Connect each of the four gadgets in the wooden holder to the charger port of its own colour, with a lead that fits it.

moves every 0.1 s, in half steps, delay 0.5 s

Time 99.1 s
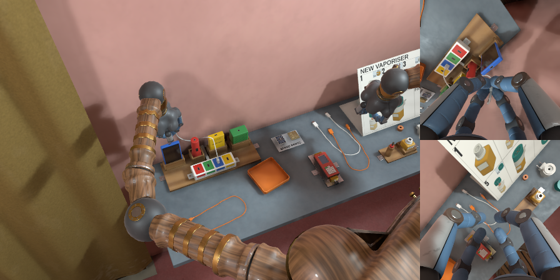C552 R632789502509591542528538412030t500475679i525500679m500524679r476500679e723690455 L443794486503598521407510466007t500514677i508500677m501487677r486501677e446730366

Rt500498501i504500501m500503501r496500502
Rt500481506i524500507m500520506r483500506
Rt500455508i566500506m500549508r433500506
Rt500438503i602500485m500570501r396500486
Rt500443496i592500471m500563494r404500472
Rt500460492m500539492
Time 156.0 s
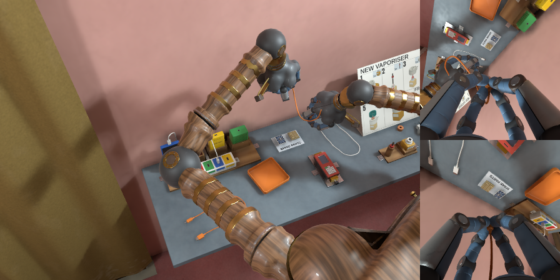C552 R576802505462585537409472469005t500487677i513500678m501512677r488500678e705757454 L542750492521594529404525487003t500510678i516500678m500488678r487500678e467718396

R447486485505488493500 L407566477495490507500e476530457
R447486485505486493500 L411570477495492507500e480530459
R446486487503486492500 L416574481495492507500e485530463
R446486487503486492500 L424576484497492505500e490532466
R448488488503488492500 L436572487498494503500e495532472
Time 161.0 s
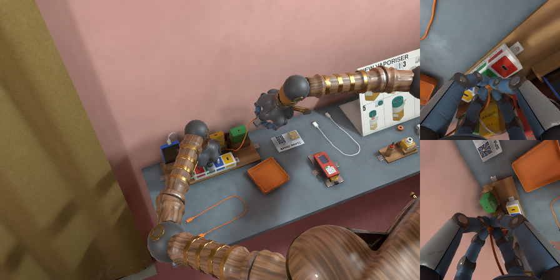C552 R531792496469590532424497435005t500487677i513500678m501512677r488500678e656737481 L477836481507597522408515464002t500510678i516500678m500488678r487500678e456757362

L501528496497500500500
L501530496
L498500499500500500500
L500500497
hold
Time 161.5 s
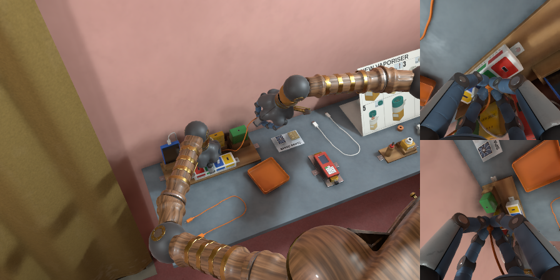C552 R531792496469590532424497435005t500487677i513500678m501512677r488500678e656737481 L477837481507597522408515464002t500510677i515500678m500488678r486500678e456758362

hold
hold
hold
L501498498
hold
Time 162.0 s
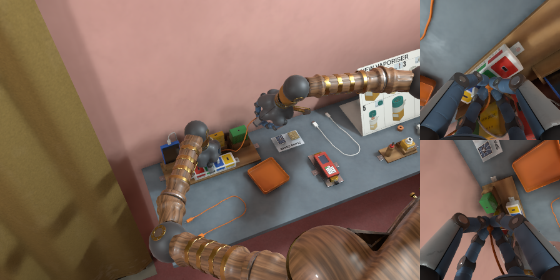C552 R530793497470590532424497435005t500487677i513500678m501512677r488500678e655737481 L477837481507597522408515464002t500510677i516500678m500488678r486500678e456758362

hold
hold
hold
L501498498
hold
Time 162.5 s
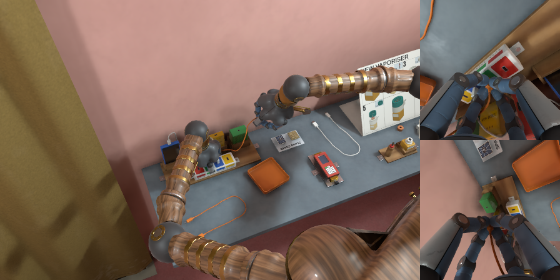C552 R530792496469590532424497435005t500487677i513500678m501512677r488500678e656737481 L477837481507597521408515464002t500510677i516500678m500488678r486500678e456758362

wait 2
L502500497500500500500t500484489i473500482m500526482r527500482
L501502496t500495495i486500491m500512491r513500491
Lt500506500i500500499m500496499r498499499
L501502496t500509502i505499501m500491501r494499501
Lt500509502m500491502r494499501
L502500497t500505501i505500501m501492502r495500501
Lt500501500i502500500m501492502r498500500
L504500498499500502500i500500501m501493502
R500498500498498499500 Li499500500m501493503r501500500
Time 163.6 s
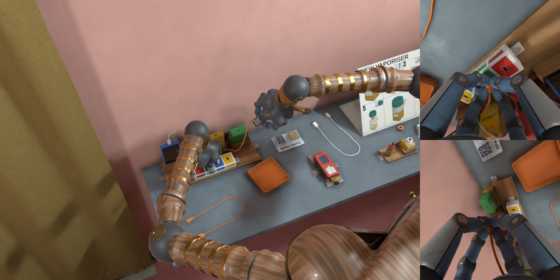C552 R530792496469590532424497435005t500487677i513500678m501512677r488500678e656737481 L477837481507597521408515464006t500513677i516501678m500487677r485501678e456758362

R495498504498494496500 Lt500497499i496500498m501501500r505500498
R488496506496490495500 L504488498500500500500t500500501i499500500m501498502r501500500
R483494510494486491500 L503468495t500502500i502500500m501496502r498500500
R481494513491482489500 L502450494t500506500i506500501m501491502r493500501
R477494516489478488500 L500438493m500492501r495500501
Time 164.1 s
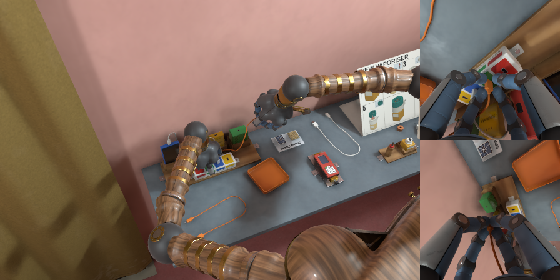C552 R530792496470590532424498435005t500487677i513500678m501512677r488500678e656737481 L476838480507597521408514464020t500520679i521500679m499481678r479500679e456758362

R473494518489476488500 L498426489m500497499
R466496520488474486500 L496412485m499501499r499500500e477458498
R465504522486474488500 L493400471
R466514525488476489500 L488394455
R470524525490480493500 L482394446500500500500
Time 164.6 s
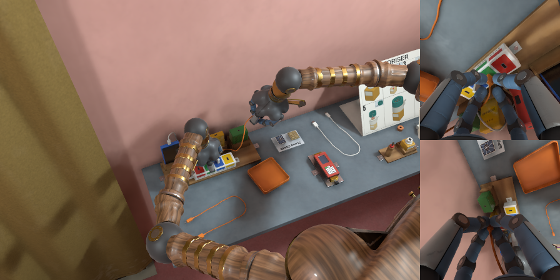C552 R526792499474594522434499425005t500487677i513500678m501512677r488500678e648731483 L477830480507597521408514463028t500523678i522500679m501476679r477500679e454755361

R475530522493484495500 L477394442502500504500t500501500i501500500m500499500r499500500e466454462
R479536520497490498500 L470398438505500511500t500507500i507500500m500493500r493500500e463448455
R483538517498494499500 L460400438508498520500t500512500i512500500m500488500r488500500
R487538515 L454412444512498525500t500516500i516500500m500484500r484500500
R490534515e470512491 L452424450514496529500t500517500i518500500m500482500r482500500
